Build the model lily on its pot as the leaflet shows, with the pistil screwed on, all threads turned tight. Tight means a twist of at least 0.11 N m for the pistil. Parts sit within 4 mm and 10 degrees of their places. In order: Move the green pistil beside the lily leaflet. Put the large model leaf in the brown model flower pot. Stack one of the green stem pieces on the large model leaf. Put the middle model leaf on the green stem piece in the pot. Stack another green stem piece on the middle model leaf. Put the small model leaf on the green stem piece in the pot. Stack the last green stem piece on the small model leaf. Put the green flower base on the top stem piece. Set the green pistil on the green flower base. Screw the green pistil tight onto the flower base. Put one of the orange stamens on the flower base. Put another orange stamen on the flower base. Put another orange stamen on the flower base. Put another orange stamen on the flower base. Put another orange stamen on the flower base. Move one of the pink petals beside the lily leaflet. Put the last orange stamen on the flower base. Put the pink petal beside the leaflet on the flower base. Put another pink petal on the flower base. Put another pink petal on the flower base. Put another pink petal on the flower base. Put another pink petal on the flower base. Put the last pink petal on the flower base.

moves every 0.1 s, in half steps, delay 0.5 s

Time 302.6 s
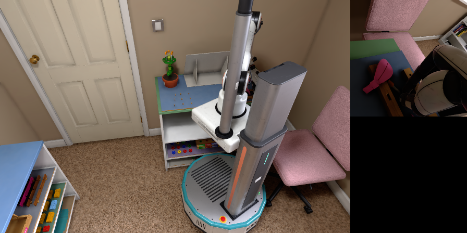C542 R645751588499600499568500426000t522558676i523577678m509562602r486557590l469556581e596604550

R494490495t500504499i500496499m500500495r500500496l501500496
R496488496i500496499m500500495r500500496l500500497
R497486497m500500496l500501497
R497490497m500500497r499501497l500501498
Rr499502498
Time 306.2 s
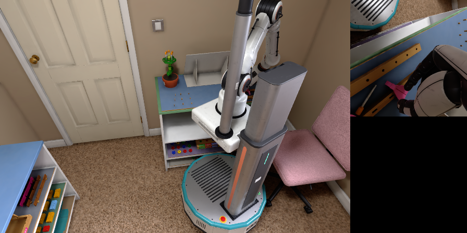C542 R632736589518579558415543468009t521545677i522588678m508562606r486557593l469555585e606583522

R497546500
R499540499499500499500m499500500
R499530499
R499522499
Rm499500500
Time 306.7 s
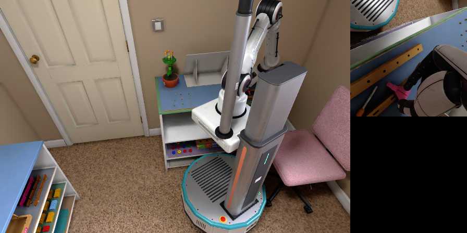C542 R631741589519580556416543467009t521545677i523588678m508562606r486557593l469555585e607586525

hold
Ri500501500
R499500499t500503500i501499500
Rt500506500i501497500
Ri501497500m499499500
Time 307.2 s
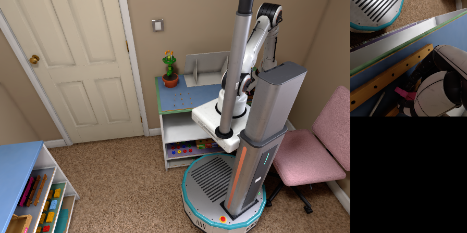C542 R631748589519581556416543466009t521545677i523588678m507562606r486557593l469555585e610590529

Rt500505500i501497500
Rt500502499i500499499m500500499
Rt501506498i500496498m501500497r500500498l501501498
Rt501509497i500492497m501499495r500500496l501501496
Rt501505499i499495499m501500495r500500496
R499496499t501502499i499497499m501500495r500500496l501501496
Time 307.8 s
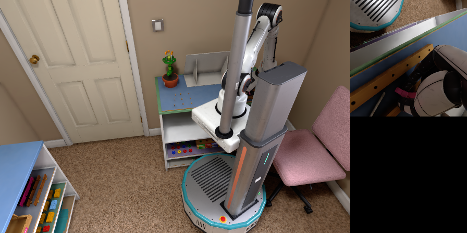C542 R631748589519581556416543466004t521549677i525586678m506562606r486557593l469555585e610590529

R499486499m501500496r500500496l501501497
R500472500i499498499m501500496r500501496l500501497
R500462500
R499462499
R499476499t500503500i500497500r500501499
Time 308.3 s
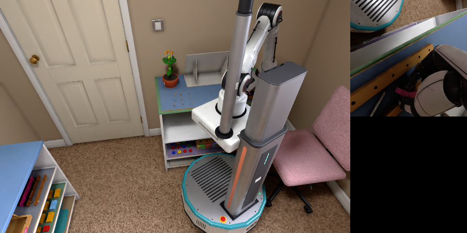C542 R631748589519581556416543466001t521551676i524585678m507562601r486557589l470556581e610590529

Rt500504499i500496499m500501498l501500499
Rt500503499i500497499r499501498
Ri500497499r499501499
R497496500501498499500t500502500
R496482502503490494500m500499501r500500501
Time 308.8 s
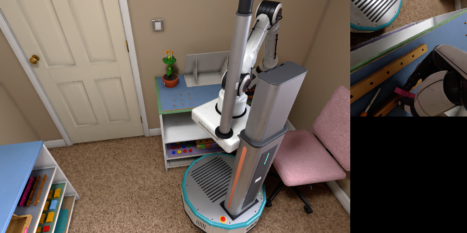C542 R631741589519581556416543466001t521551676i523584677m509562596r486558585l469557577e607585525

R497468503504480490500l500500501
R499470504503466484500t500503499
R497480506503454481500t500504499i500496499m500500499r500501499l501500500
R499486507502446480500t500505499i500495499m500501498r500501498l501501498
R500488506500446479500t501506498i501494498m500501497r500501497l500501497
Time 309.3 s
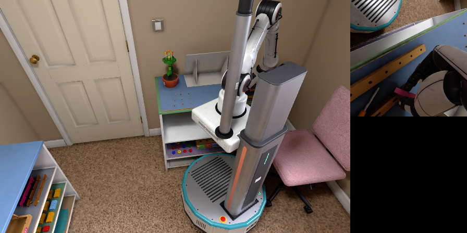C542 R631740589519581556417543466001t521551676i523584677m509563594r486559584l470557576e607585525

R499488507500446479500i501493498m500501496r500501497l500501497
R499490510499446480500t501507498i501492498r499501497
R501490511499446480500i501493498m500500497r499501498l500501498
R499492510499446480500
R499492510496448480500t501508498i501492498r500501499
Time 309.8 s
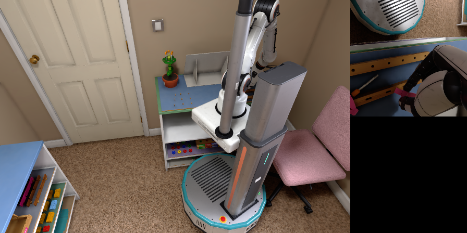C542 R630733591506576565444556439001t520551676i522584678m509563594r486559583l470558576e601581522

R499492513496448480500
R499492513496446480500
R498494511495446482500
R496494513495446482500
R497494516495446482500
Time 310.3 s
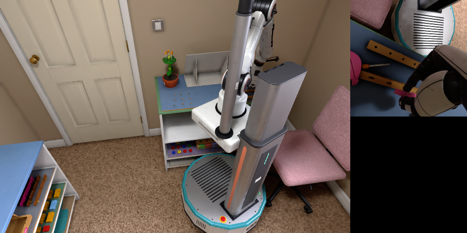C542 R629731594486576563493563422000t520552676i523583678m509564589r485561580l468560573e598581524

R497492516493446483500
R495494514492446482500
R495496514492446482500
R495496514491448483500
R495494514491448483500
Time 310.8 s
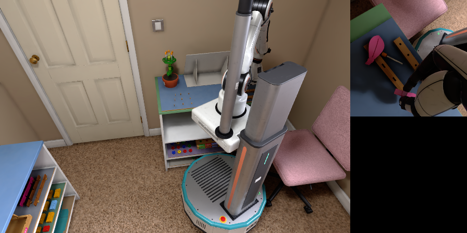C542 R628730597469582548543557430000t520552676i523583678m509563589r486561580l468560572e594581526

R492496515491446483500
R492496515488448484500
R491496516488446484500t500507498m500501500
R490496518488446484500
R489498515488448484500
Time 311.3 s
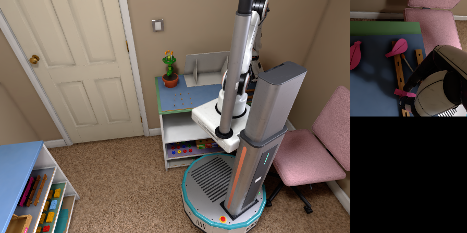C542 R627729600463590522581543459000t520552676i523583678m509563589r486561580l468560572e591582529

R488498516486448482500
R489500515486448482500
R488500516484448482500
R488500513484448482500
R487500515484448482500
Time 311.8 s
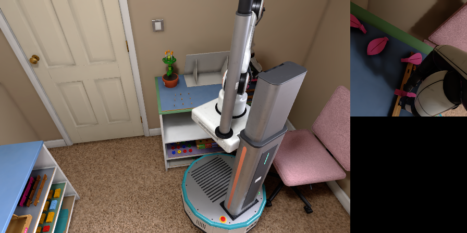C542 R626729602471596497596529498000t519552676i523583678m509564589r486561580l468560572e588583532

R485502513484450482500
R485502513482450484500
R485504516481450483500
R481508524484454482500
R478512534487458485500
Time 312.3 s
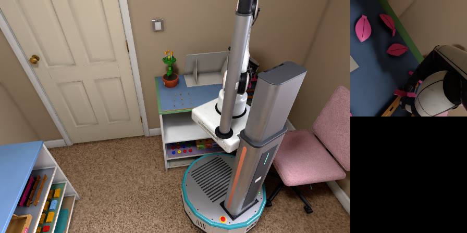C542 R624729606495596472589517543000t519552676i523583678m509564589r486561580l468560572e583584535

R474528549494472492500
R470544560500486497500
R478546545501494501500
R488542525501498501500
R496544507501500501500
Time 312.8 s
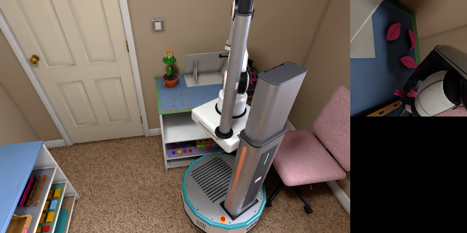C542 R622730610526588461562516577000t519552676i523583678m509564589r486561580l468560572e578587540

R499546499
R500534497
R500520497
R500508497t502505499i501492497
Rt502502500i500496499m500500501
